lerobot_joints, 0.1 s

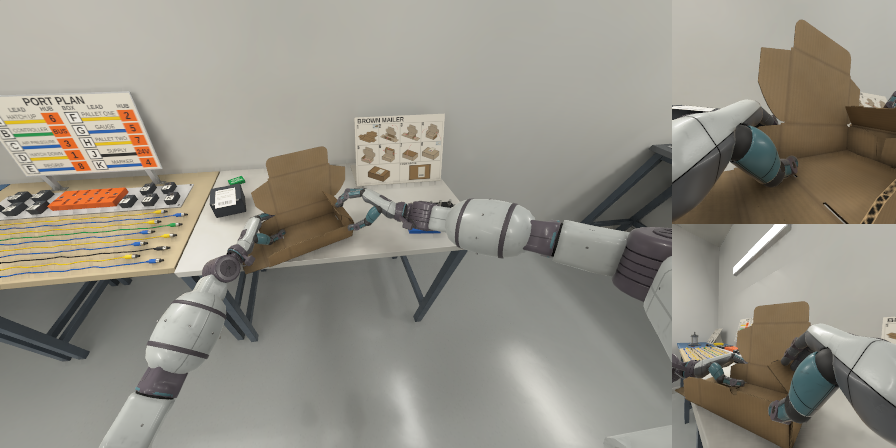R joints 80 55 -88 93 17 21 83, 739 -115 955, 11 78 -61, 72 36 60, 68, tips 21 13 153, 30 102 155, 6 102 154. L joints 29 24 -17 94 63 -17 3, 783 134 868, 48 -69 -55, -83 -15 -53, 26, tips 33 -43 150, 30 -92 154, 6 -88 154. Torso joints 509. Base. Head -7 45. Camera 174 -10 1483, 70 -9 -71, -12 -99 0
{"right_j1.pos": 80.3, "right_j2.pos": 55.0, "right_j3.pos": -88.0, "right_j4.pos": 92.8, "right_j5.pos": 16.5, "right_j6.pos": 21.2, "right_j7.pos": 82.7, "right_grip.pos": 58, "right_thumb_x.pos": 21.3, "right_thumb_y.pos": 13.5, "right_thumb_z.pos": 153.0, "right_index_x.pos": 29.7, "right_index_y.pos": 102.3, "right_index_z.pos": 154.5, "right_middle_x.pos": 5.9, "right_middle_y.pos": 102.4, "right_middle_z.pos": 153.8, "left_j1.pos": 29.3, "left_j2.pos": 24.0, "left_j3.pos": -16.5, "left_j4.pos": 94.1, "left_j5.pos": 63.0, "left_j6.pos": -17.3, "left_j7.pos": 3.3, "left_grip.pos": 22, "left_thumb_x.pos": 32.8, "left_thumb_y.pos": -43.4, "left_thumb_z.pos": 150.2, "left_index_x.pos": 30.0, "left_index_y.pos": -92.5, "left_index_z.pos": 154.4, "left_middle_x.pos": 5.9, "left_middle_y.pos": -87.9, "left_middle_z.pos": 154.4, "t1.pos": 509.3, "forward.pos": 0.0, "left.pos": 0.0, "turn_left.pos": 0.0, "pan.pos": -6.9, "tilt.pos": 45.0}

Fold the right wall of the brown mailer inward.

{"right_j1.pos": 78.4, "right_j2.pos": 55.9, "right_j3.pos": -85.0, "right_j4.pos": 96.3, "right_j5.pos": 16.1, "right_j6.pos": 14.4, "right_j7.pos": 78.6, "right_grip.pos": 56, "right_thumb_x.pos": 21.3, "right_thumb_y.pos": 15.1, "right_thumb_z.pos": 152.4, "right_index_x.pos": 29.7, "right_index_y.pos": 101.7, "right_index_z.pos": 154.6, "right_middle_x.pos": 5.7, "right_middle_y.pos": 102.8, "right_middle_z.pos": 154.1, "left_j1.pos": 29.3, "left_j2.pos": 24.3, "left_j3.pos": -17.3, "left_j4.pos": 93.6, "left_j5.pos": 63.5, "left_j6.pos": -16.4, "left_j7.pos": 2.1, "left_grip.pos": 34, "left_thumb_x.pos": 21.7, "left_thumb_y.pos": -27.6, "left_thumb_z.pos": 153.5, "left_index_x.pos": 30.1, "left_index_y.pos": -90.3, "left_index_z.pos": 154.1, "left_middle_x.pos": 5.9, "left_middle_y.pos": -87.3, "left_middle_z.pos": 154.3, "t1.pos": 508.6, "forward.pos": 0.1, "left.pos": 0.0, "turn_left.pos": 0.0, "pan.pos": -6.9, "tilt.pos": 45.0}
